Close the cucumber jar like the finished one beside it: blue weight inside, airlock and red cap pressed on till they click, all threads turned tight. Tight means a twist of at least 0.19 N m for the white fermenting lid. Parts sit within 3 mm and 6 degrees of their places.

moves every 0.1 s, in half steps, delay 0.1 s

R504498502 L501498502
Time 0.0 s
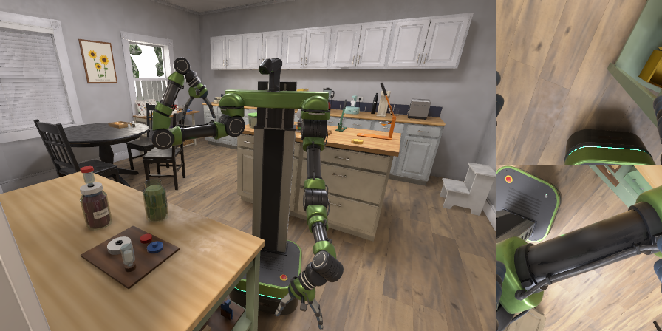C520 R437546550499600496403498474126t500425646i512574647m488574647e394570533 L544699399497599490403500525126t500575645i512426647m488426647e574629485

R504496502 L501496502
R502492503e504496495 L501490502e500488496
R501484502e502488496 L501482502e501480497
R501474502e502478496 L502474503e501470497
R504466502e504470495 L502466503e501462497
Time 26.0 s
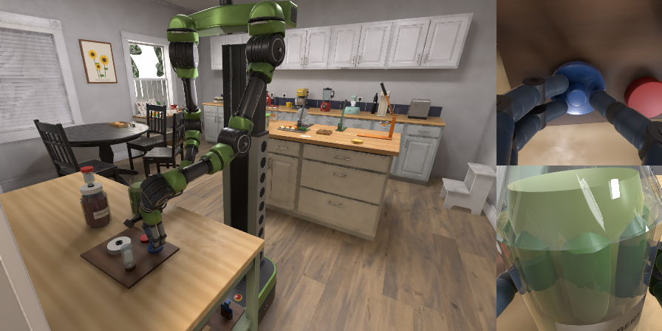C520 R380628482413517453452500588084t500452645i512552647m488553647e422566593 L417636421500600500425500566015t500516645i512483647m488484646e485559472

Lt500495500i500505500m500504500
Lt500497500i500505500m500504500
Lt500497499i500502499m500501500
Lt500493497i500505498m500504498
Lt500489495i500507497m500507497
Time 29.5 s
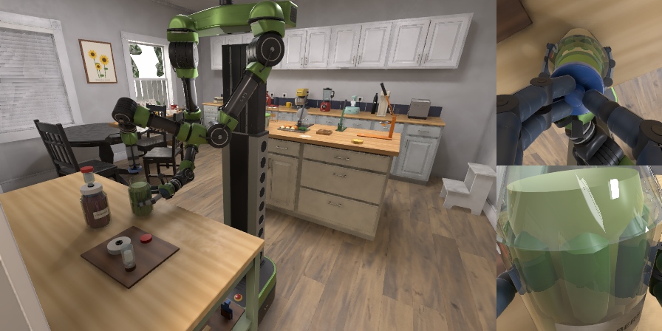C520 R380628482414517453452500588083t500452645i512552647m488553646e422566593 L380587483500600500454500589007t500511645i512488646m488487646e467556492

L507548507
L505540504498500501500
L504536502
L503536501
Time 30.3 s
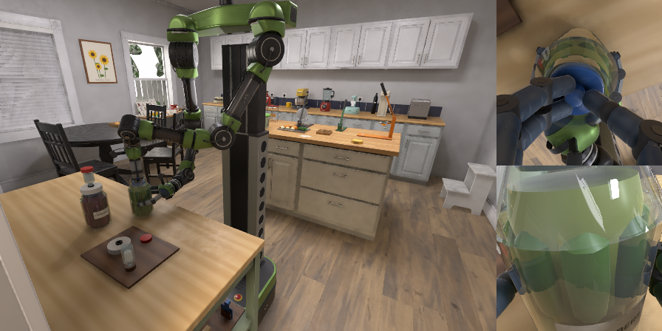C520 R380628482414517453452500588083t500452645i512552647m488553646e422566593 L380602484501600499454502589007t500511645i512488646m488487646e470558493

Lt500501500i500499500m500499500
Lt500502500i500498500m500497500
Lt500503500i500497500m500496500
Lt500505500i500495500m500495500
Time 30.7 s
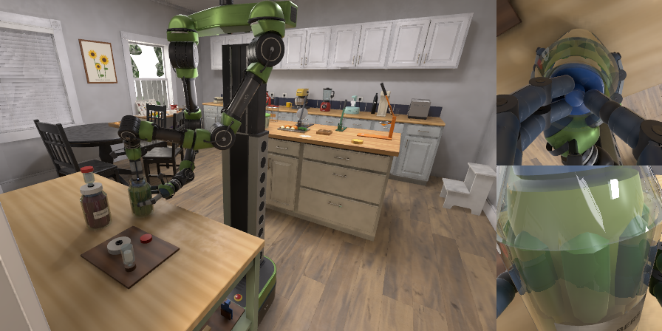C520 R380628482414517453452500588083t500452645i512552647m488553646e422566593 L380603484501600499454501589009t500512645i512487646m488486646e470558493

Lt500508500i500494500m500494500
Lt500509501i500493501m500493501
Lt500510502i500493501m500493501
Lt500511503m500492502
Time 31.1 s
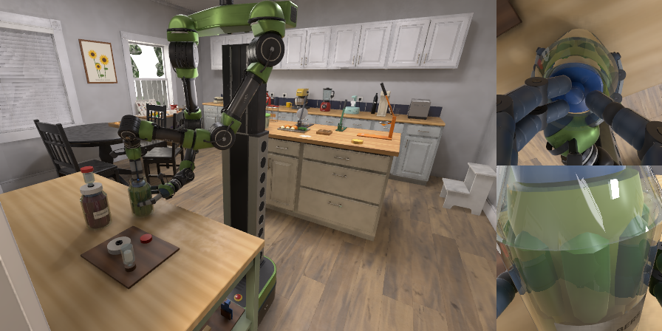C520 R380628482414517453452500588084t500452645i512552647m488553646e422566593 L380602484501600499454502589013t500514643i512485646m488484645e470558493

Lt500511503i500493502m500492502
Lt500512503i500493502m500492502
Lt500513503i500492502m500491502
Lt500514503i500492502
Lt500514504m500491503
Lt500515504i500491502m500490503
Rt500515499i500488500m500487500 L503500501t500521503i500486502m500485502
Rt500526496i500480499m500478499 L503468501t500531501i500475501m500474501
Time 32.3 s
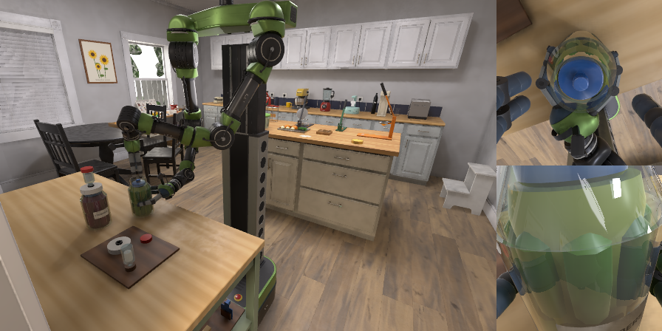C520 R380628482414517453452500588082t500454645i512552647m488553646e422566593 L381593482499600497451502587101t500562643i512446645m488444645e470558493

L513494420482466521500t500488503i500506502m500508502
L514504418481464522500t500488503i500508502m500509502
L514508418481464522500i500505501
L512512419481464522500
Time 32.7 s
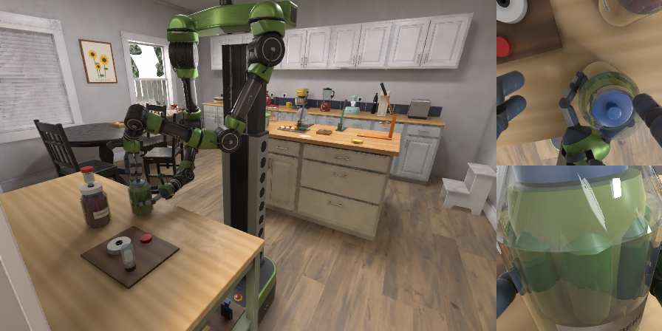C520 R380628482413517453452500588081t500454645i512552647m488553646e422566593 L382592468489598485434504575091t500555645i512447646m488447646e476561492

L510518420481464519500
L510528423483462518500t500499500m500501500
L508536424484460515500
L510546427485458514500
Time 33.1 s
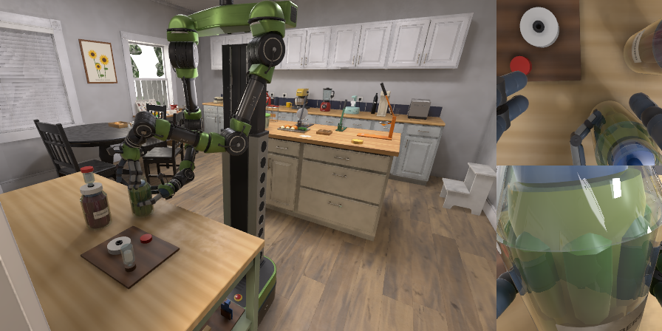C520 R380628482414517453452500588081t500454645i512552647m488553646e422566593 L383596453483594472419503558088t500553646i512448646m488448647e483564493

L508554431488458510500
L508564435491456508500
L506572439492456505500
L507580444495456503500
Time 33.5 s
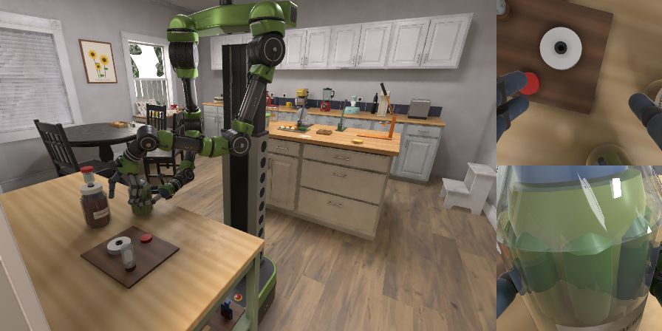C520 R380628482413517453452500588081t500454645i512552647m488553646e422566593 L384605440486591462406501535087t500553646i512448646m488448647e486565493

L505582449497456502500
L505574456498462501500
L503560467498470501500
L503536482498482501500
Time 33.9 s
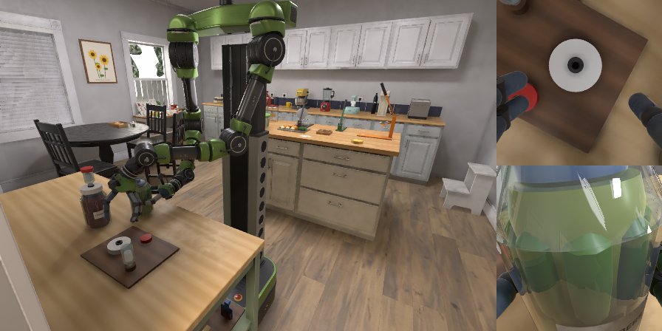C520 R380628482413517453452500588081t500454645i512552647m488553646e422566593 L385619431496591458401500511087t500553646i512448646m488448647e483564491

L503516493498490501500
hold
hold
hold
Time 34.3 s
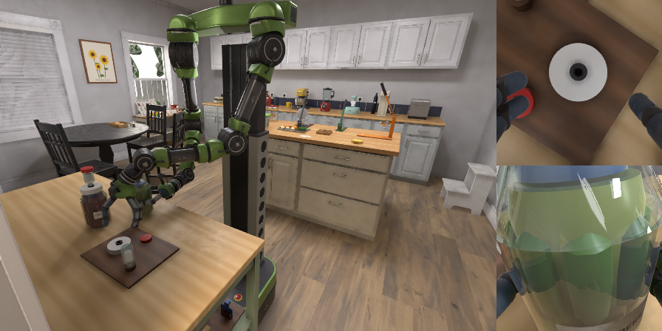C520 R380628482413517453452500588082t500454645i512552647m488553646e422566593 L385622429498590457400500505087t500553646i512448646m488448647e482563490

L501510494512500500500
L500520486523500499500
L499528477532500498500
L500532474537500498500
L502534473539500499500
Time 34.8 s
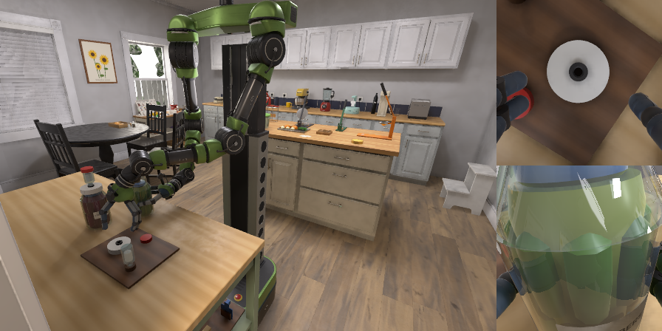C520 R380628482413517453452500588081t500454645i512552647m488553646e422566593 L385626428499594467400500505087t500553646i512448646m488448647e479561487

L500534474539500499500
L501532476538500500500
L501532480531500499500
L501532487522500500500
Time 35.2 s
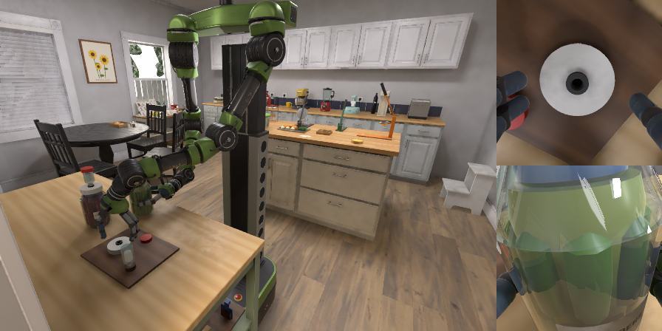C520 R380628482413517453452500588081t500454645i512552647m488553646e422566593 L385632423500599490400500505087t500553646i512448646m488448647e471554476

L503534493
L502524499
hold
hold
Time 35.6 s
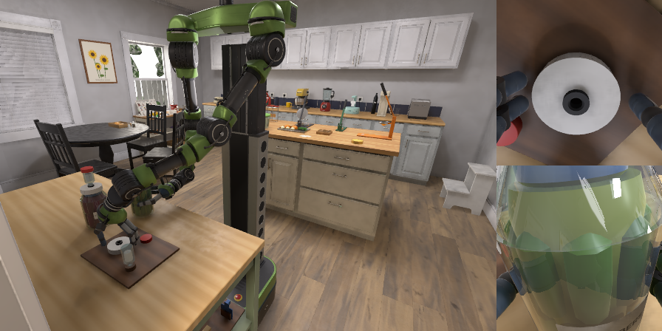C520 R380628482413517453452500588081t500454645i512552647m488553646e422566593 L385638422500600500400500505087t500553646i512448646m488448647e466548469

L504498502500500500500t500496500i500505500m500504500
Lt500495500m500505500
Lt500495500i500506500m500505500
Lt500495500i500506500m500505500
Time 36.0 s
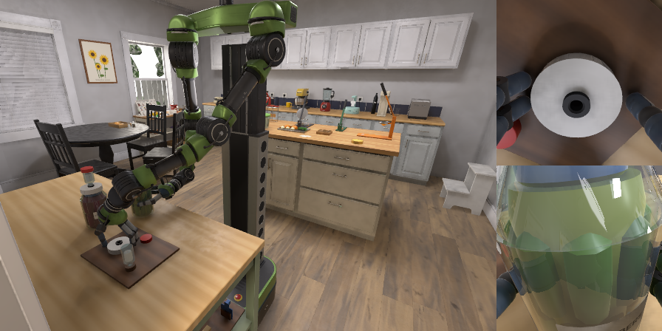C520 R380628482413517453452500588081t500454645i512552647m488553646e422566593 L385639422500600500400500505080t500549646i512452646m488452647e466548469

Lt500495500i500505500m500505500
Lt500495500i500505500m500505500
Lt500495500i500505500m500505500
Lt500499500i500505500m500505500
Lt500497500i500502500m500502500
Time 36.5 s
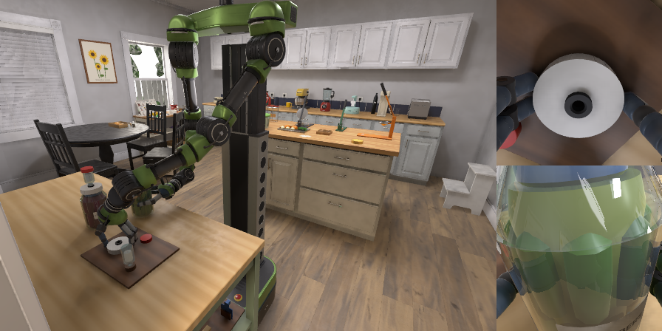C520 R380628482413517453452500588081t500454645i512552647m488553646e422566593 L385639422500600500400500505069t500544646i512458646m488458647e466548469

Lt500490499i500506500m500506500
Lt500484498i500510499m500510499
Lt500483498i500512499m500512499
Lt500483498i500514499m500514499
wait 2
L501476502
L501452502
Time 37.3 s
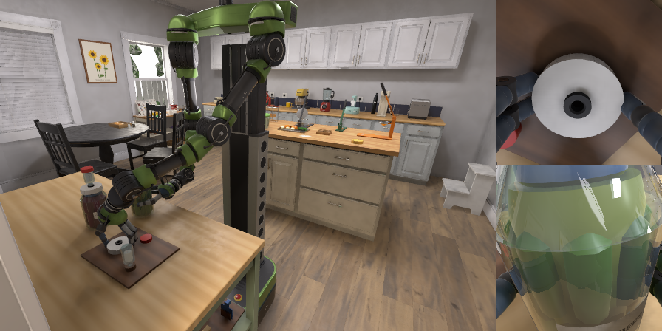C520 R380628482413517453452500588081t500454645i512552647m488553646e422566593 L385638422500600500400500505066t500541645i512459647m488458647e466548469

L502424506498504501500
L503410512494508502500
L502404525486516504500
L500408538478522507500
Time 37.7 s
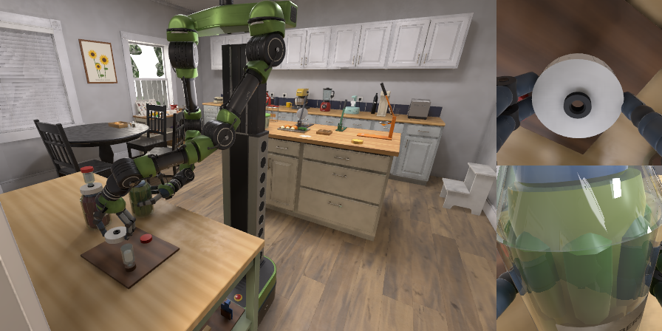C520 R380628482413517453452500588081t500454645i512552647m488553646e422566593 L385626423499600497400499508066t500541645i512459647m488458647e470552473

L501410547474528507500
L502412551472530508500
L501410557472532508500
L500410564474532507500
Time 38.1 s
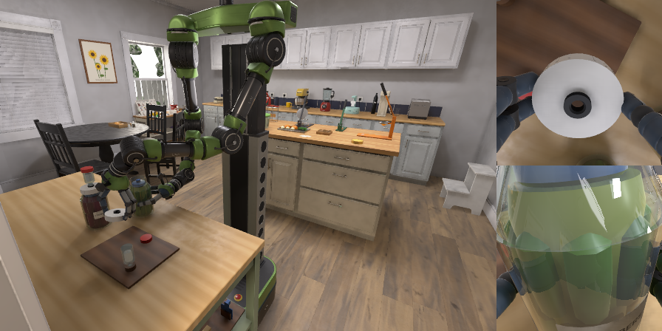C520 R380628482414517453452500588081t500454645i512552647m488553646e422566593 L384610430493598482403497524066t500541645i512459647m488458647e477559482

L497414578479526504500
L497422592487520501500
L494436606499510498500
L495450615508502495500
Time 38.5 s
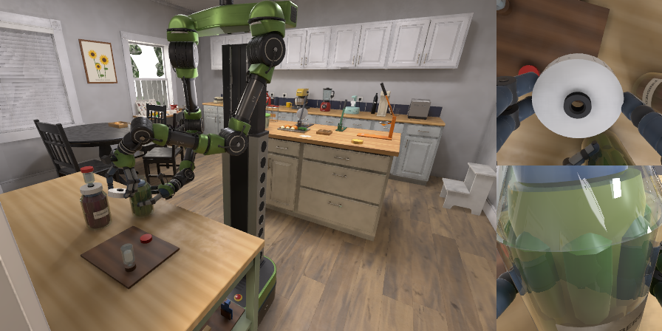C520 R380628482413517453452500588081t500454645i512552647m488553646e422566593 L383596443487595472408498539066t500541645i512459647m488458647e482563489

L494466620519494493500
L493478623525488491500
L491488624530484488500
L492494621532480487500
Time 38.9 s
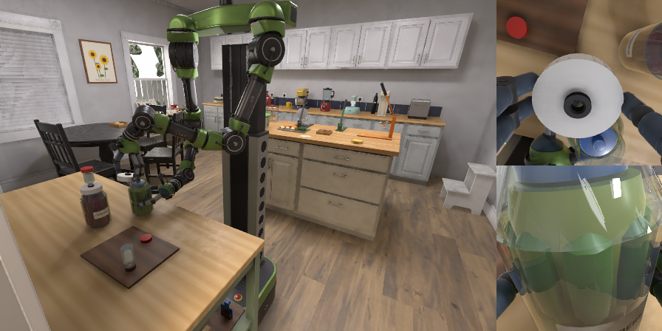C520 R380628482413517453452500588081t500454645i512552647m488553646e422566593 L382590464491598482406498535066t500541645i512459647m488458647e481563494

L494498606529482489500
L496498583523486492500
L499498550516492495500
L501498523
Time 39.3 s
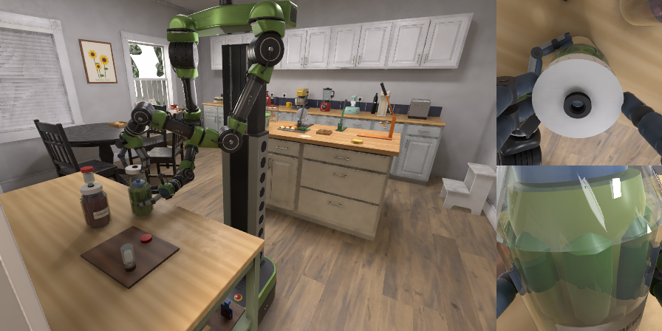C520 R380628482414517453452500588081t500454645i512551647m488553646e422566593 L381590482499600498403500525066t500541645i512459647m488458647e478563498

L503498508
hold
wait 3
L504522500499490498500
L503544498499480498500
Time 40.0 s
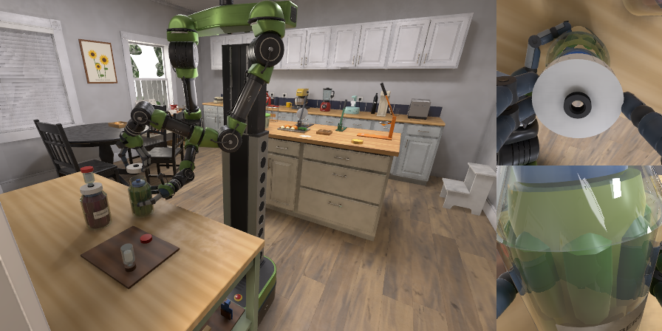C520 R380628482413517453452500588081t500454645i512552647m488553646e422566593 L381590484500600500403500524066t500541645i512459647m488458647e477562498

L504554500499476498500
L502546499497478499500
L503536501498480501500
L503528501498482501500
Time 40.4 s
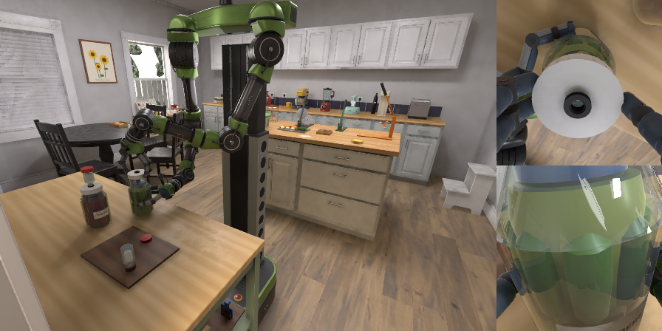C520 R380628482413517453452500588081t500454645i512552647m488553646e422566593 L381598483501600500401501513066t500541645i512459647m488458647e479563499

L504518502
L503508501500500500500
L503504501500536500500
L503504501500572500500
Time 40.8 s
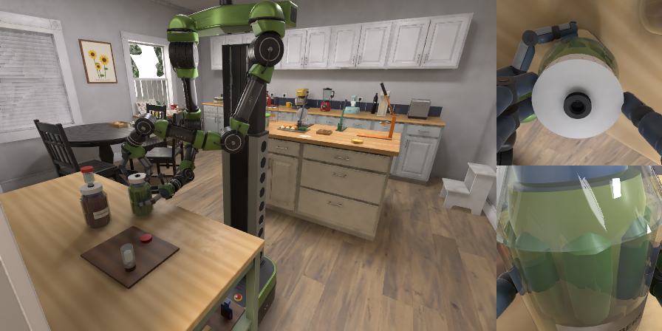C520 R380628482414517453452500588081t500454645i512551647m488553646e422566593 L381601484501600499400501505066t500541645i512459647m488458647e480564500

L503504501500600500500
L503504501500610500500
L503504501500612500500
L503504501500614500500
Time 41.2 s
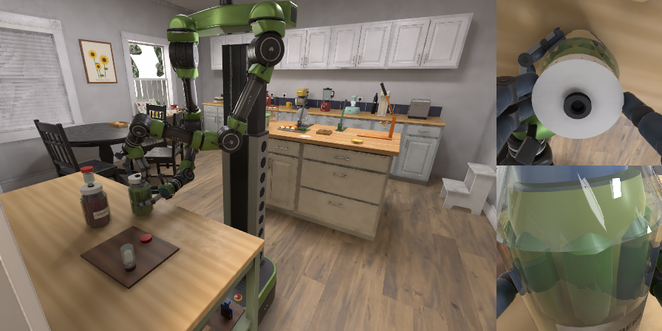C520 R380628482414517453452500588081t500454645i512551647m488553646e422566593 L381601484501600498415502552066t500541645i512459647m488458647e477562497

L502502499502614499500
L502502499502610499500
L502502499503586501500
L502502499503560501500
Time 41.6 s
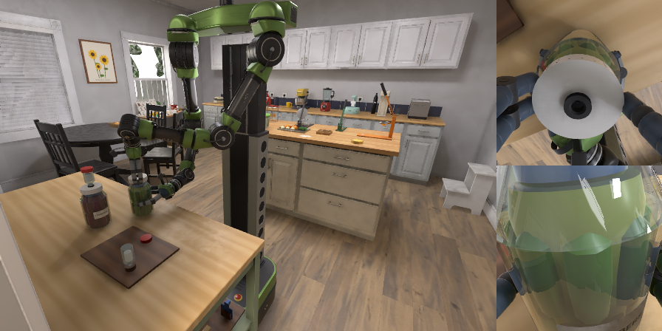C520 R380628482414517453452500588081t500454645i512551647m488553646e422566593 L381601484500600498465502594066t500542645i512459647m488458647e469557493

L502502499500532500500
L502502499500516500500
hold
hold
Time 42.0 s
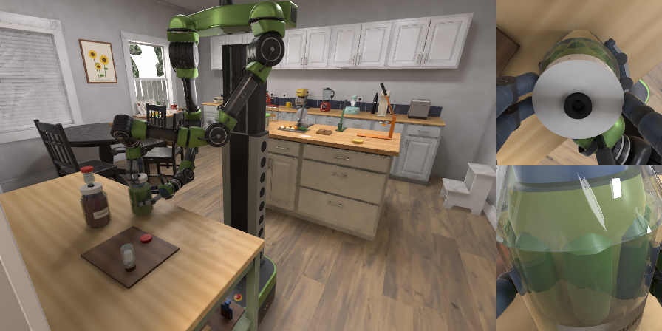C520 R380628482414517453452500588081t500454645i512552647m488553646e422566593 L381602484499600499491501600066t500542645i512459647m488458647e465555492

hold
L503500501t500492499i500507499m500507499
L504500502502502499500t500499500i500500501m500500501
Lt500501500i500498500m500498500
L504500502503496501500t500502500i500497500m500497500
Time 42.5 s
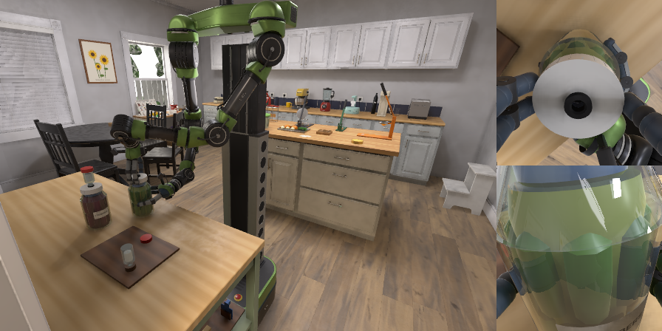C520 R380628482414517453452500588081t500454645i512552647m488553646e422566593 L381601484500600499492501600068t500543645i512458647m488457647e465555492

L504498502501462502500t500504500i500497500m500497500
L504498502500424500500i500497500m500497500
L503498501500398500500t500503500i500498500m500498500
L501498502501390502500
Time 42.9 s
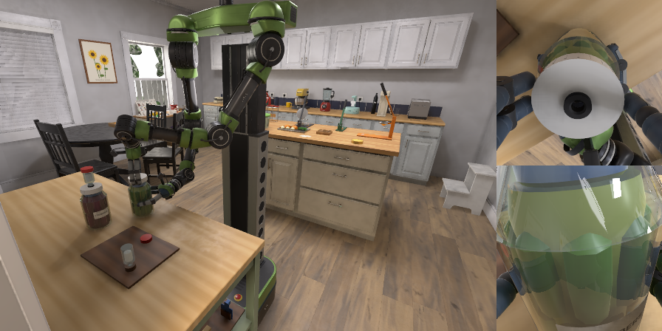C520 R380628482414517453452500588081t500454645i512552647m488553646e422566593 L381602484500600499465501594075t500546645i512454647m488454647e468557492

L501498502499388503500
L501498502499388503500
L503498501499388503500
L503498501499392503500
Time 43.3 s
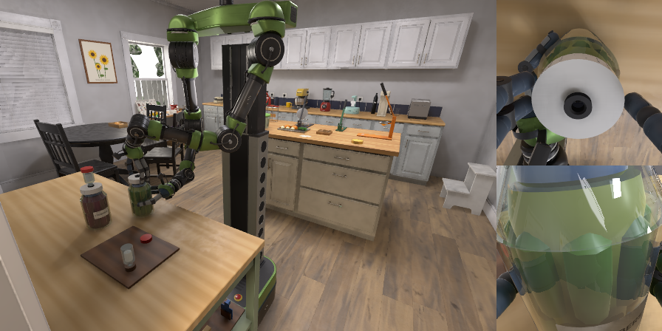C520 R380628482414517453452500588081t500454645i512551647m488553646e422566593 L381602484501600500414501551076t500547645i512454647m488454647e477562496

L501498502499414503500
L501498502501442502500t500495501i500504500m500504500
L501498502500472500500
Lt500495500i500504500m500504500
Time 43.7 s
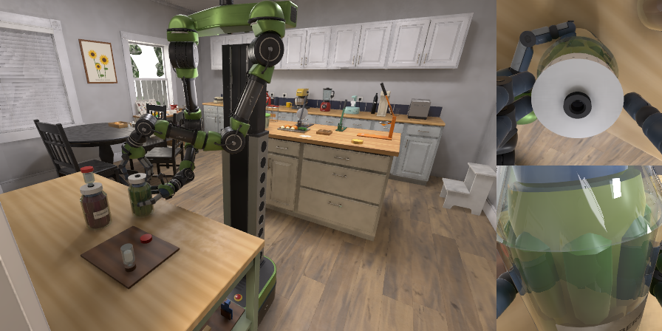C520 R380628482414517453452500588081t500454645i512551647m488553646e422566593 L381602484500600500400500506073t500545646i512455647m488455647e481564499

Lt500495500i500505500m500505500
L504498502500506500500t500495499i500504499m500504499
L504498502500538500500t500490499i500509499m500509499
L504498502500574500500t500484498i500512499m500512499
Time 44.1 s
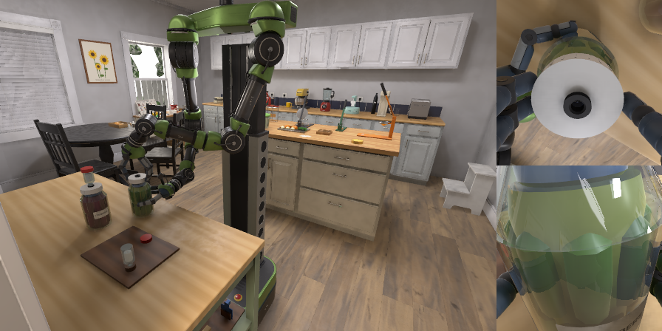C520 R380628482414517453452500588081t500454645i512552647m488553646e422566593 L381602484500600500400500506069t500543646i512457647m488457647e481564500

L502498503500600500500t500484498
L502498503500608500500t500483498i500513499m500513499
L504498502501612502500
L504498502501612502500
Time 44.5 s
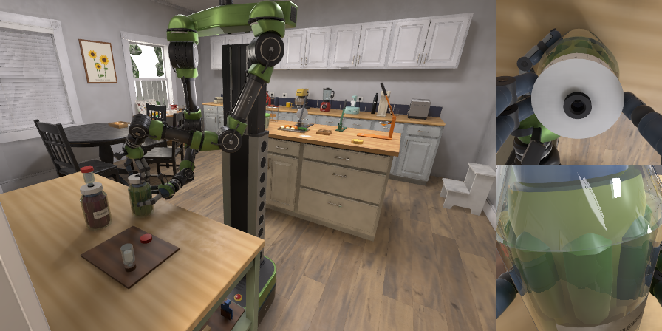C520 R380628482413517453452500588081t500454645i512552647m488553646e422566593 L381602484500600499419501559067t500542645i512458647m488458647e478562497

L504498502503612501500
L504498502502606499500
L504498502502584499500
L504498502500558500500t500487498i500510499m500510499
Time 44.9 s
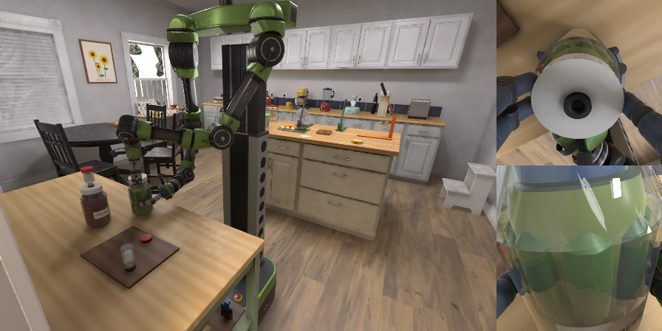C520 R380628482413517453452500588081t500454645i512551647m488553646e422566593 L381602484500600500472500596067t500542645i512458647m488458647e469558493

L504498502500532500500t500496500i500503500m500503500
L504498502500516500500t500501500i500499500m500499500
Lt500502500i500498500m500498500
L503498501500496500500t500504500i500497500m500497500
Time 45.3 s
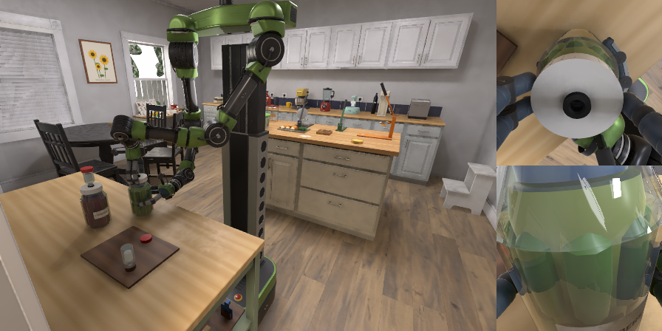C520 R380628482413517453452500588081t500454645i512551647m488553646e422566593 L381602484500600500492500600070t500543645i512456647m488456647e465555492

L503498501500462500500m500497500
L503498501500424500500i500498500
L503498501500398500500t500502500i500499500m500499500
L503498501500388500500
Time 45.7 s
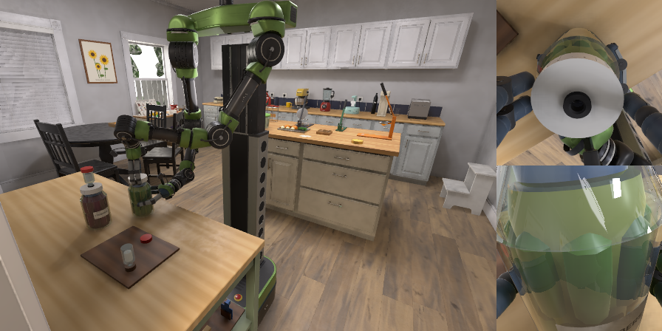C520 R380628482413517453452500588081t500454645i512551647m488553646e422566593 L381602484500600500466500594075t500546645i512454647m488453647e468557492

L501498502499388503500m500501500
L501498502499388503500
L500498500499388503500
L501498502499392503500
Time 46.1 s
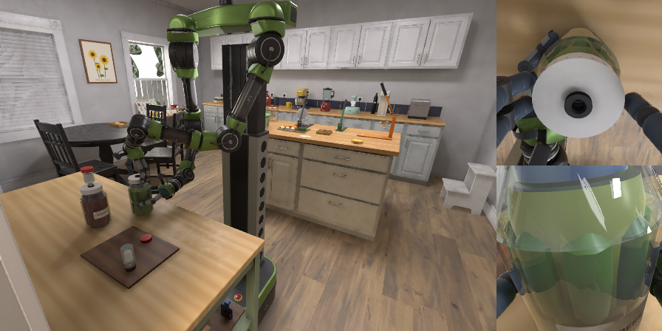C520 R380628482413517453452500588081t500454645i512551647m488553646e422566593 L381602484501600500414501552076t500547645i512454647m488454647e477562496

L501498502499414503500
L501498502498442501500t500496500i500504500m500504500
Lt500495500i500505500m500505500
Lt500495500i500505500m500505500
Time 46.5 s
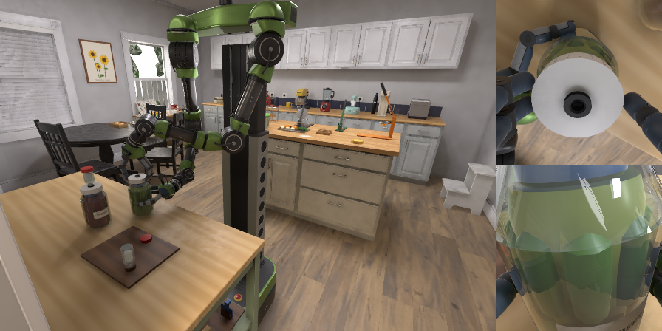C520 R380628482413517453452500588081t500454645i512551647m488553646e422566593 L381602484500600500400500506073t500545645i512455647m488455647e481564499

Lt500495500i500501500m500501500
L504498502500506500500t500497500i500502500m500502500
L504498502500538500500t500492499i500507499m500507499
L504500502500574500500t500486498i500512499m500512499
